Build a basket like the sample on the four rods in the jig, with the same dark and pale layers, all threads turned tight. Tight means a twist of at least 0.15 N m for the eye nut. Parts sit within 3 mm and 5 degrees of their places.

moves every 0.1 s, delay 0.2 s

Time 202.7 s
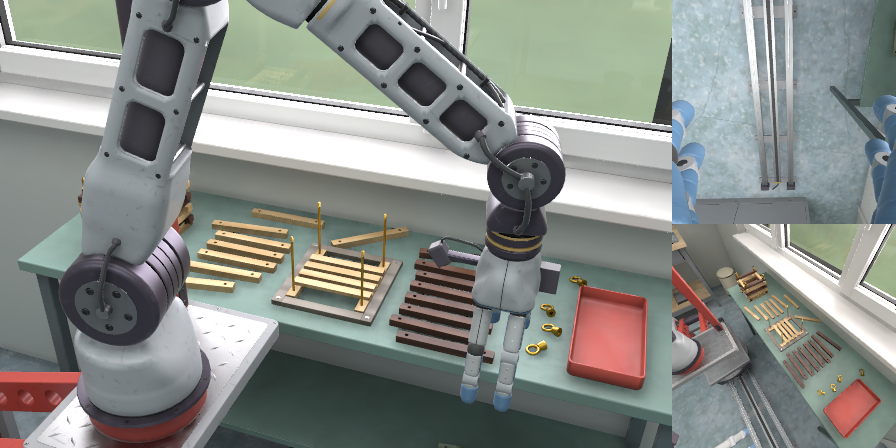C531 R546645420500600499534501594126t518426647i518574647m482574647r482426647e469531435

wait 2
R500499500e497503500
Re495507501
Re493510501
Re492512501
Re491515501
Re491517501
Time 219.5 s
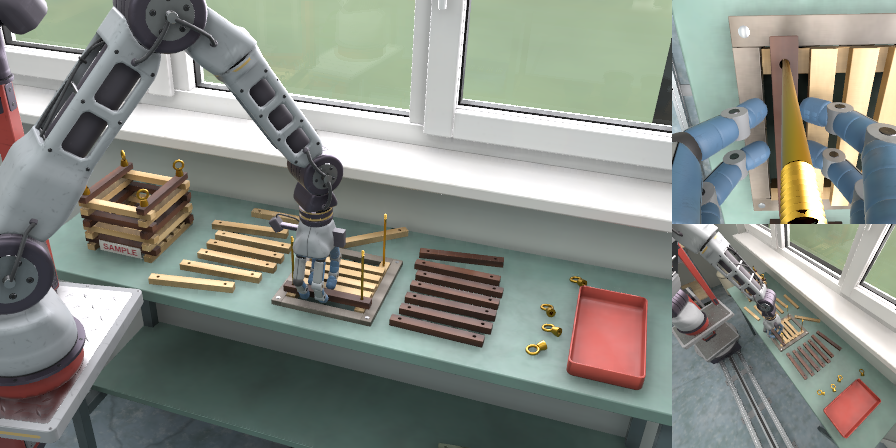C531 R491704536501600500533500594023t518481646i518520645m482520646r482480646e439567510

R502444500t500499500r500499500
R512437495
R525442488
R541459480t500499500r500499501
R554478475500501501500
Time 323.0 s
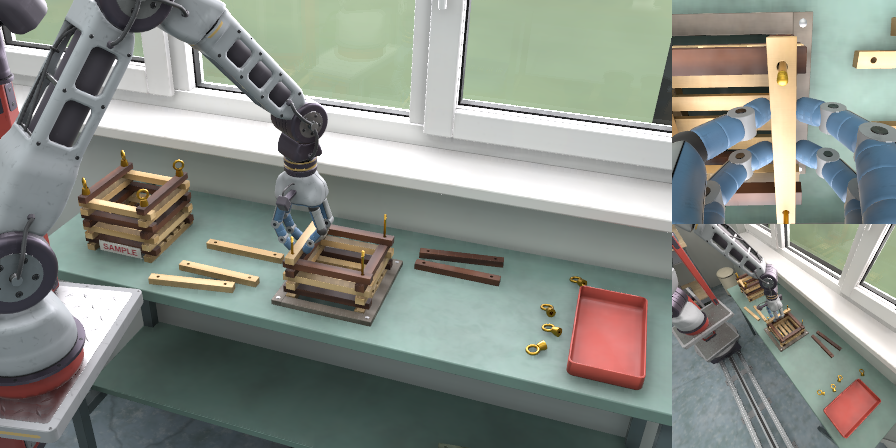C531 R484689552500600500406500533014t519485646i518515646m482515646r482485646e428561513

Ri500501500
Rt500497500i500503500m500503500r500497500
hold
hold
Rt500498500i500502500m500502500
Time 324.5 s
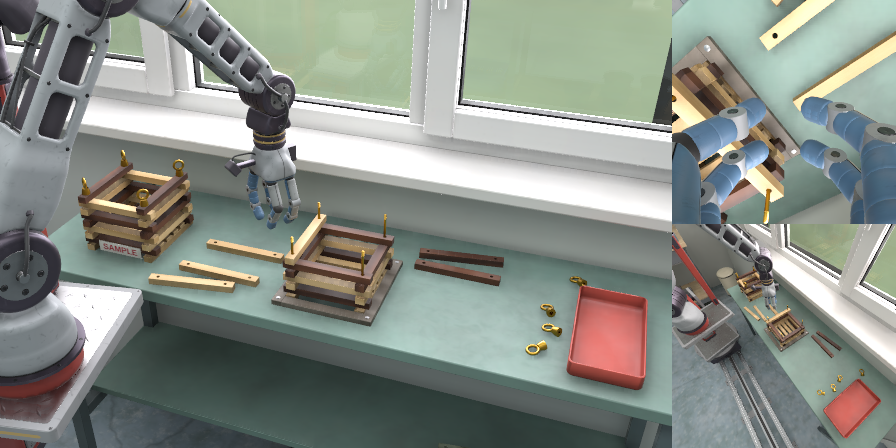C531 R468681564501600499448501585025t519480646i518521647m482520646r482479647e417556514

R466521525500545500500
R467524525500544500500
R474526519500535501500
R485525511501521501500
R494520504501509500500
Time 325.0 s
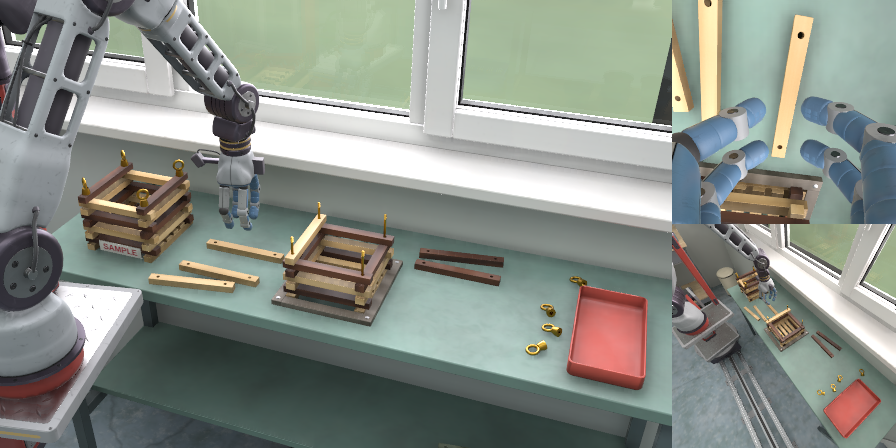C531 R451691577501600499523500597025t519480646i518521647m482520646r482479647e413559524

R498510501
hold
hold
hold
R501509500
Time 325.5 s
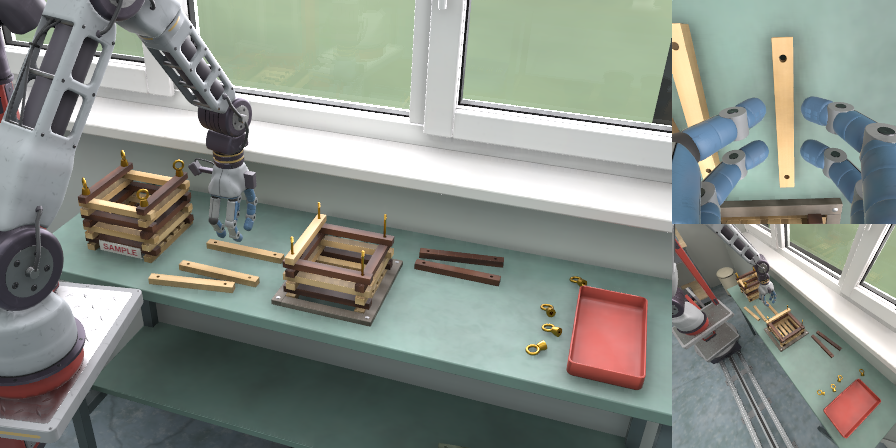C531 R449698579500600500535500594025t519480646i518521647m482520646r482479647e414562530

R501517501
R501521500
R500517500
R500514500
R500511500
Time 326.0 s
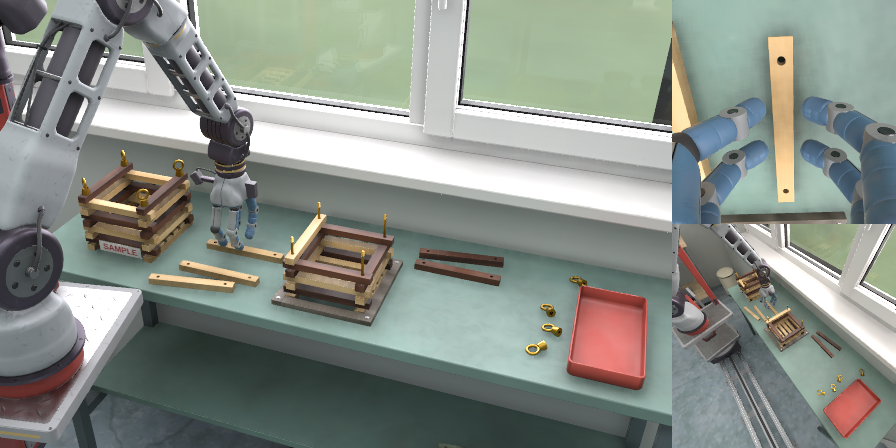C531 R449704579500600500535500594025t519480646i518521647m482520646r482479647e416565532

R500508500
R500506500
R500504500
hold
hold
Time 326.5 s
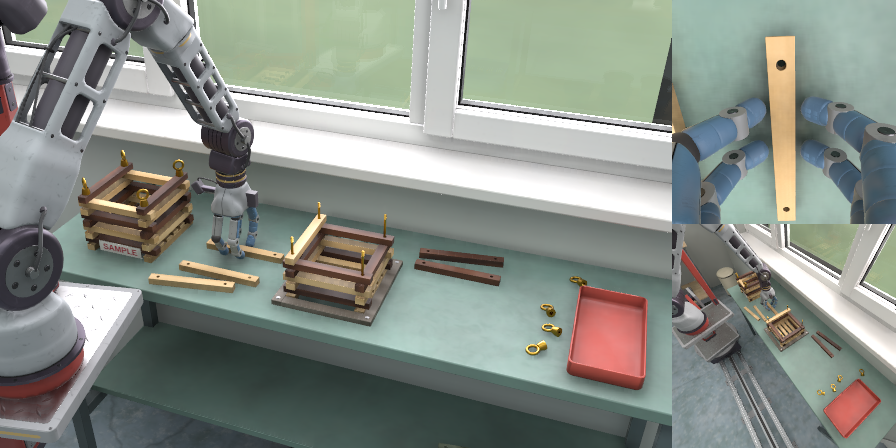C531 R449709579500600500535500594025t519480646i518521647m482520646r482479647e418568535

hold
Rt500502501i500496500m500497501r500504500
Rt500504501i500494500m500496501r500505500
Rt500504500m500495500r500506500
Rt499502499i500498499m500497499r500502499
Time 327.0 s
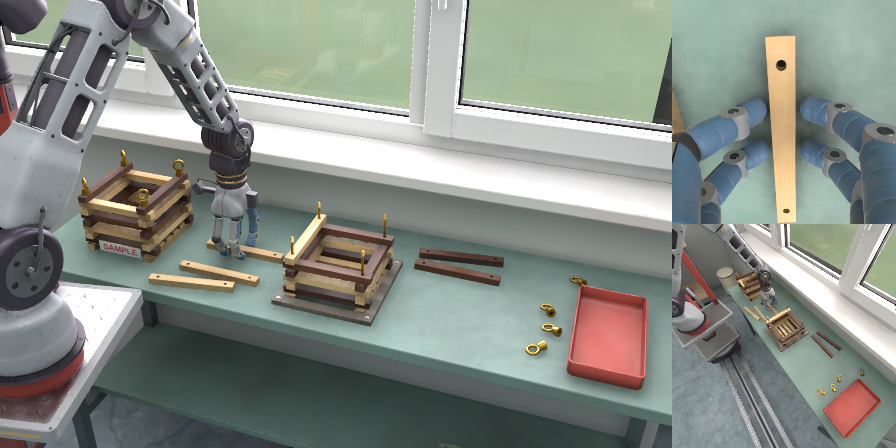C531 R449709579500600500535500594023t519481647i518519647m482520647r482481647e418568536

Rt499508497i500489496m500488496r500511496
Rt500515494i500479491m500479491r500521491
Rt500521490i500471485m500471485r500529485
Rt500521490i500471484m500471484r500529484
R500499500t500519491i500473486m500473486r500527486
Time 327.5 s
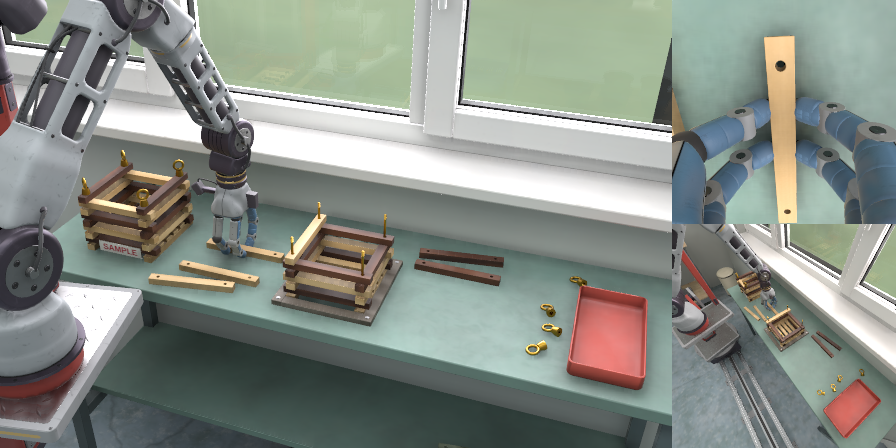C531 R449709579500600500535500594013t518485646i518514646m482514646r482486646e418568536

R500498500t500517492i500474487m500475487r500525487
R500493500i500475488m500475488r500525488
R500485500
R500470500m500476488r500524488
R500452501
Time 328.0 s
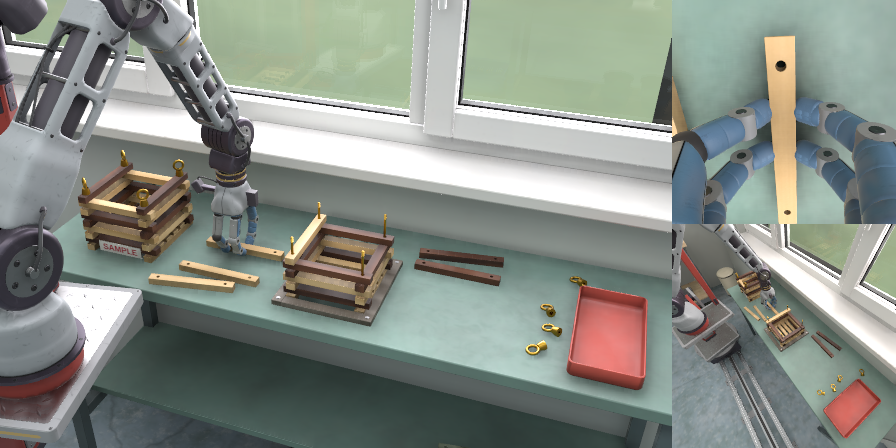C531 R449707579500600500535500594012t518486646i518514646m482514646r482486646e418568535

R500439500
R501433500499499501500
R512441493499491501500
R530456483500478500500
R547474472500467500500
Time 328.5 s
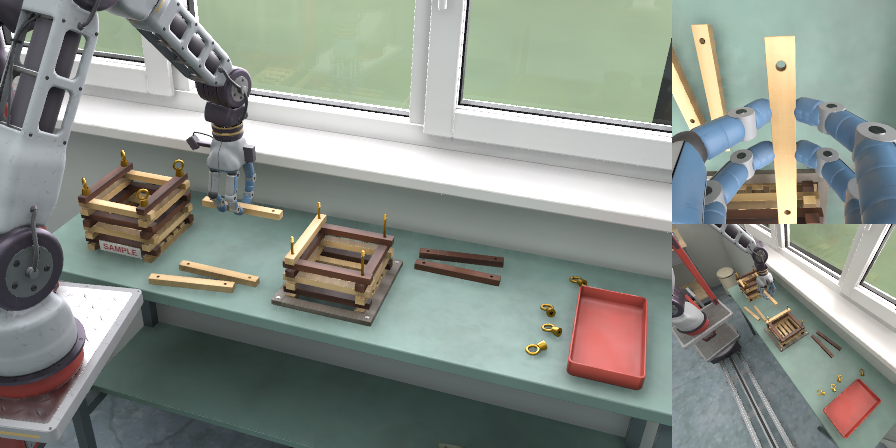C531 R449680579500600500533500594012t518486646i518514646m482514646r482486646e409557522

R555489467500461500500
R559498466499458500500
R559501465499457499500
R560501465500457499500
R559502465500457499500
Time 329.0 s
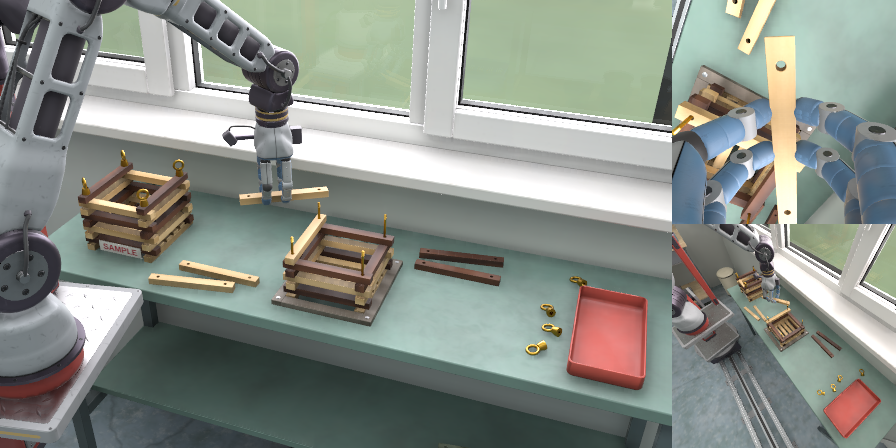C531 R474671564499600500473500596012t518486646i518514646m482514646r482486646e415555512

R559503466500457499500
R557504467500458498500
R549504471500464499500
R536504478500473499500
R521502487499483499500
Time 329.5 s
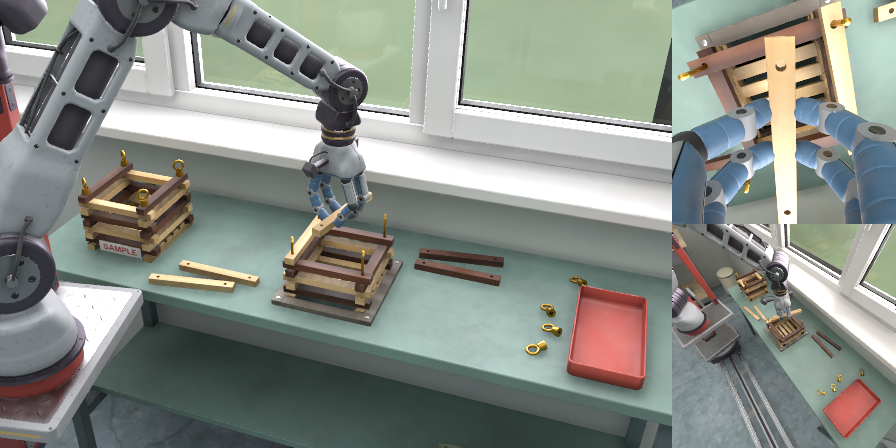C531 R503672547500600500415499553012t518486646i518514646m482514646r482486646e431561508

R509501495
hold
hold
hold
R507501497
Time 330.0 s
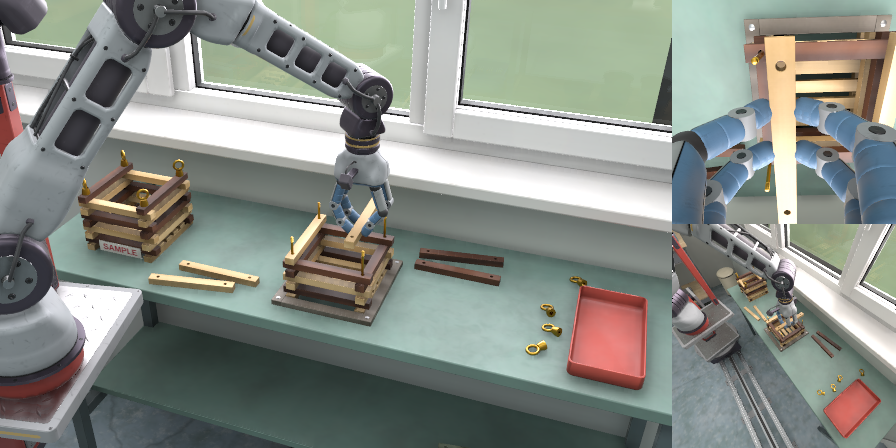C531 R511673542500600500406500535012t518486646i518514646m482514646r482486646e437564507

R513501495
R515503495
R510502497
R505505498
R501505499
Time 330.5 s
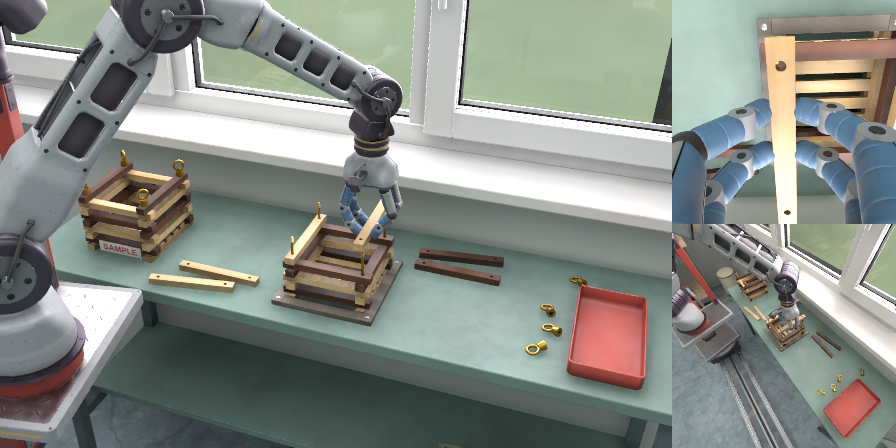C531 R515674540500600500406500535012t518486646i518514646m482514646r482486646e439566506

R500508500
R500508501
R500506501
hold
R500500500501500500500
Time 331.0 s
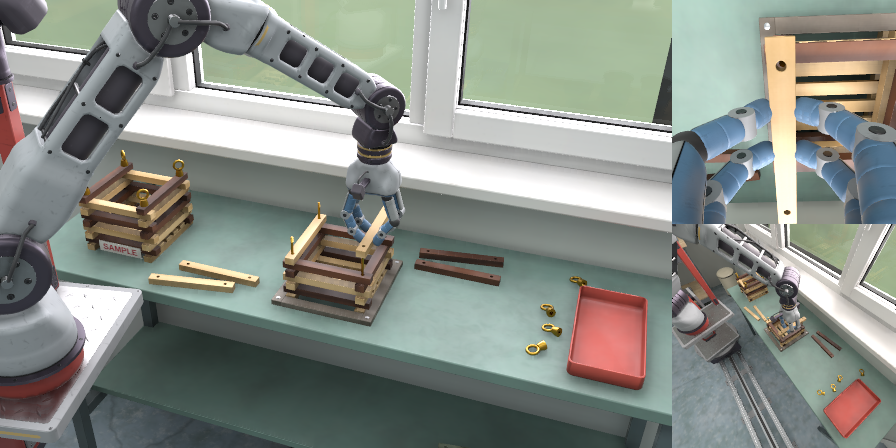C531 R516677540500600499406500535012t518486646i518514646m482514646r482486646e441567507

hold
hold
hold
R500507499
R500515499
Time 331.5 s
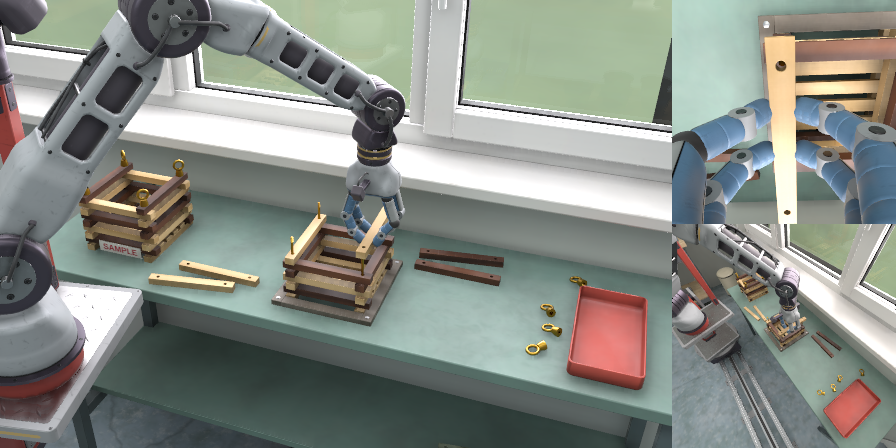C531 R516677540500600500406500535012t518486646i518514646m482514646r482486646e441567507

R500522500
R499526500
R500522500t500518492i499474487m499474487r499526488
R500513500
R500507500
